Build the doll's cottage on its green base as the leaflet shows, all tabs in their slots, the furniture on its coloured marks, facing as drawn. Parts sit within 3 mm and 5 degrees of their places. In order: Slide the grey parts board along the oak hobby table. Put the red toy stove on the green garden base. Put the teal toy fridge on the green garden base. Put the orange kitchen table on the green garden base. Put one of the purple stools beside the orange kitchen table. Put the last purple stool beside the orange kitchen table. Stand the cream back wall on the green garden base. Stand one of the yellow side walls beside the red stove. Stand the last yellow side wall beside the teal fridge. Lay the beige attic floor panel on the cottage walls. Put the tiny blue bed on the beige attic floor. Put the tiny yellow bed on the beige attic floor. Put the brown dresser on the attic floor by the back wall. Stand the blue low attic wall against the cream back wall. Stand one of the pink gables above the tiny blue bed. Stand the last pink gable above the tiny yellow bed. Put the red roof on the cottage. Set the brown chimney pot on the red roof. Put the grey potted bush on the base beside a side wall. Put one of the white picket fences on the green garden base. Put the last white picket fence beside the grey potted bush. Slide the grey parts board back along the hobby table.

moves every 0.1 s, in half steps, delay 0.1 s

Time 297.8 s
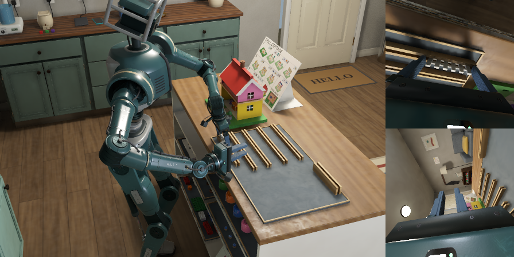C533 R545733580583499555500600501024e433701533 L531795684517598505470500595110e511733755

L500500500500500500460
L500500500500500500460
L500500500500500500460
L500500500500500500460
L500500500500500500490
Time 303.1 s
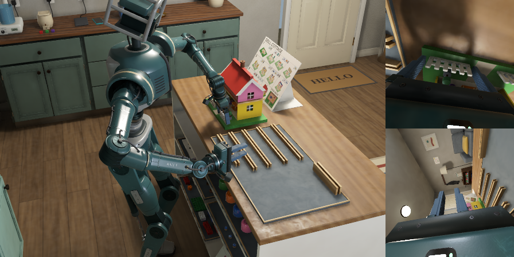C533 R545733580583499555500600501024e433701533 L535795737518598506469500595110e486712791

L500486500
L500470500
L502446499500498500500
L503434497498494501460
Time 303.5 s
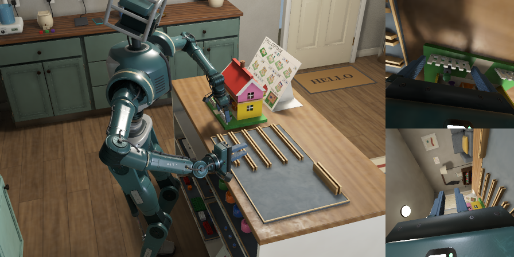C533 R545733580583499555500600501024e433701533 L535789737518598506469500595110e485710792

L505440496496482502460
L504454494495470502460
L505464491493464503460
L505470491492462501460
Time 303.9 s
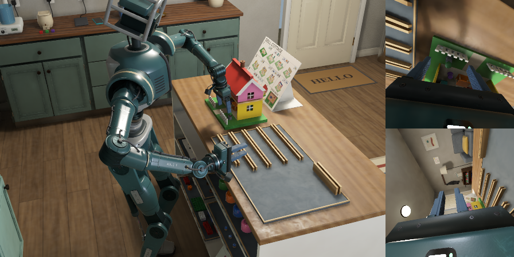C533 R545733580583499555500600501024e433701533 L536778735516599505452503588078e485707792

L504474489494462501461
L506476489494464501500
L508478488495464502500
L509480487495464502500
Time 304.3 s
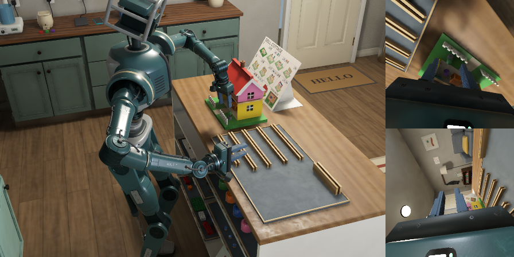C533 R545733580583499555500600501024e433701533 L537772733513599504428507569039e487707792

L509480485495464502500
L507482486495464502500
L509484485495464502500
L510486482495464502500e519502489
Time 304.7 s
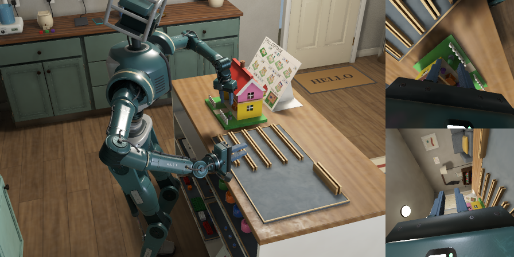C533 R545733580583499555500600501024e433701533 L538769730511599504413508550039e490708790

L511486482496464502500e521502488
L511486482496464502500
L511486480496464502500
L511488480496464502500
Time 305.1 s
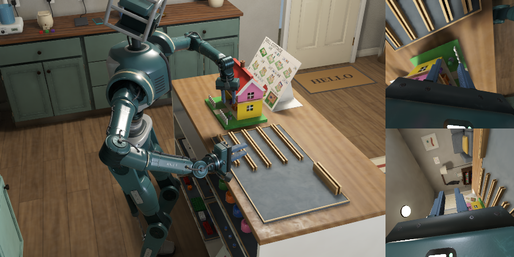C533 R545733580583499555500600501024e433701533 L541766726509600503403508525039e495709787

L511488480496464502500
L512486479496464502500
L512486477496464502500
L513486476496464502500
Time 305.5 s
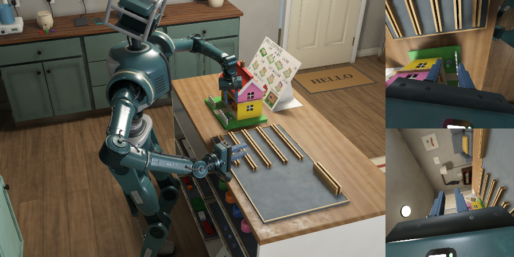C533 R545733580584499555500600501024e433701533 L543763721507600502400507498039e499711783

L512486477497468503500
L512488479497474503500
L509490485498482501500
L507494490500488500500
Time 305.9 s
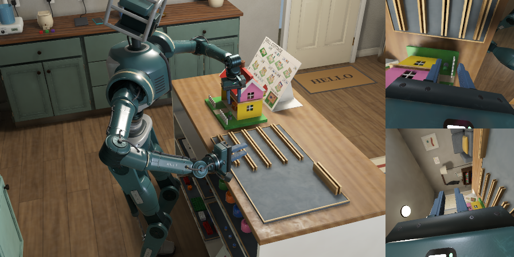C533 R545733580584499555500600501024e433701533 L545761717505600501403505477039e503713779

L504496494
hold
L500500500
hold
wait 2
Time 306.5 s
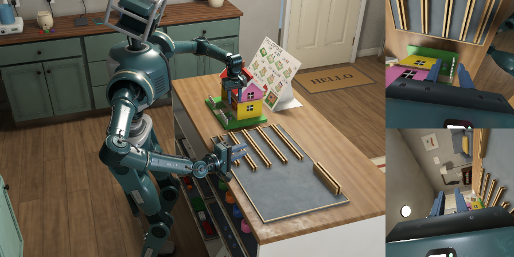C533 R545733580583499555500600501024e433701533 L546760716505600502403505476039e504713779

B501499496
B503496485
B506492469
B509488453
B511484441
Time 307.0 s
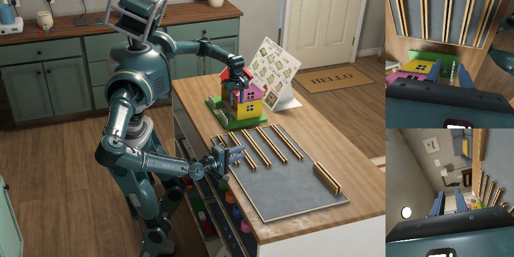C533 R540733571587499550500600501024e423701530 L550760707505600501402505482039e514713769

B513482433
B514481428
B513482428
B512483433
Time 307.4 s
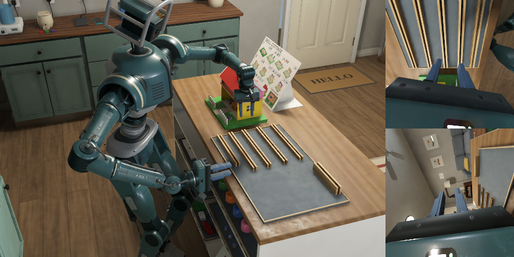C533 R520733539596499529501600501024e399701526 L560760670505600501400505505039e537713742

B511485443
B509488455
B506492470
B502497486
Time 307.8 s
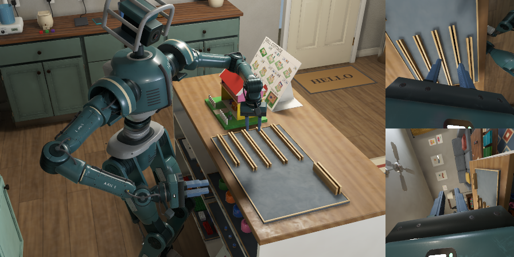C533 R505733523599499516501600501024e383701526 L561760648505600500402505518039e549713720

hold
hold
hold
hold
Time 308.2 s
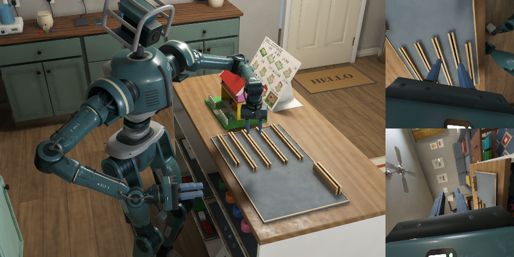C533 R504733523599499515501600501024e382701527 L561760646505600500402505519039e549713720

hold
hold
L500510496500496500500
L501524488500490500500
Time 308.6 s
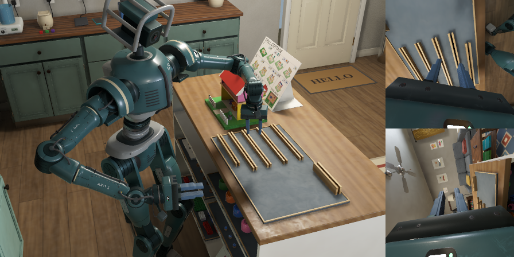C533 R503733523599499515501600501024e382701526 L561761646505600500402505518039e549713720

L500538480499482503500
L500548476499474503500
L502554475499468503500
L501556478499466503500
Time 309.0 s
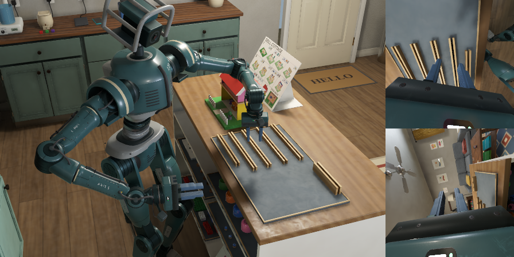C533 R503733522599499515501600501024e382701526 L562770641503600500400503500039e549718715

L501558482499464503500
L499560487499464503500
L499560492499470503500
L500556496501476502500
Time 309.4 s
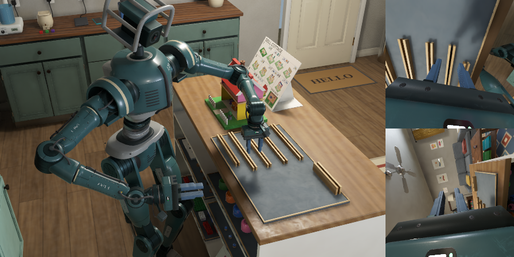C533 R503733522599499515501600501024e382701526 L562783638501600500403501476039e548724712

L499542498
L500528500500496500500
L500514500
L500506500
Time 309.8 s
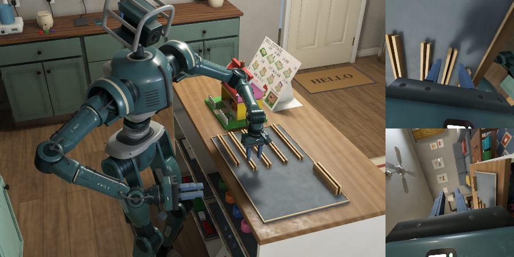C533 R503733522599499515501600501024e382701526 L562790638500600501405500470039e547727710

hold
hold
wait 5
L498510501
L497520499
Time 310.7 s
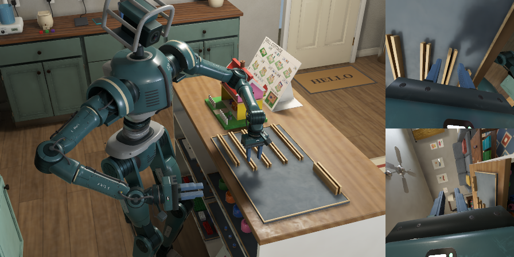C533 R503733522599499515501600501024e382701526 L562790638500600500405500470039e546727711

L497534499498500501500
L497540499
L498538501
L500526500
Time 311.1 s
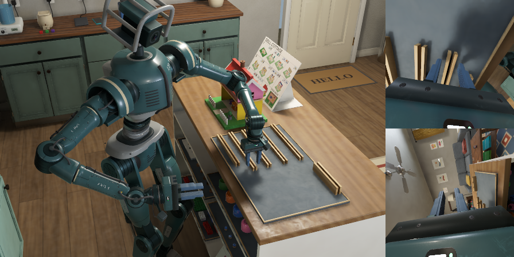C533 R503733523599499515501600501024e382701526 L561798638500600500405500470039e545730710

hold
hold
L500500500
L500500500499500498460
hold
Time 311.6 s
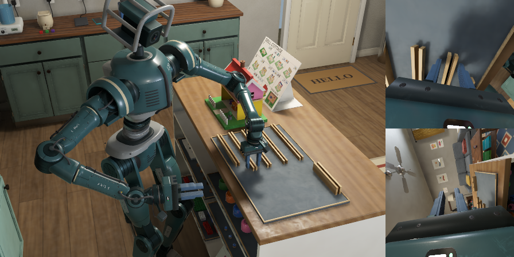C533 R503733522599499515501600501024e382701526 L561800638500600499405500470038e545730710

L500500500500500500500
hold
hold
hold
